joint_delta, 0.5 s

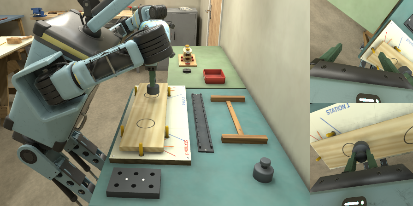R joints 142 1 -94 104 -69 82 -77, 349 78 976, 0 -1 -100, -2 -100 1, 29. L joints 139 82 -83 126 108 -109 68, 356 385 1022, -1 0 -100, 35 -94 0, 110. Torso joints 364. Base. Camera 447 -973 1406, -8 89 -45, 100 7 -2

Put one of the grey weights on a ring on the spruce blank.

R485406492423487488496471 L499501500501500501501500 B500500500
